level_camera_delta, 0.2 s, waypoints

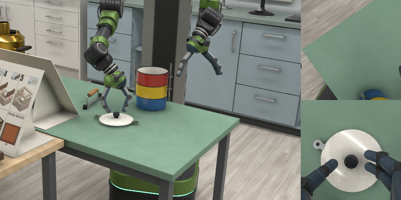R -106 617 1636, 10 92 -38, -97 0 -24, 44, tips 0 -31 146, 12 30 147, -12 30 147. L 216 469 1667, 11 93 -34, -95 0 -32, 126, tips 0 88 137, 12 -87 139, -12 -87 138. Base. Camera 670, 2 33 94, 100 -5 0

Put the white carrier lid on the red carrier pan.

R500516500500500500482t500510497i500493498m500493498 L500500500t500501500i500500500m500499500 B500500500
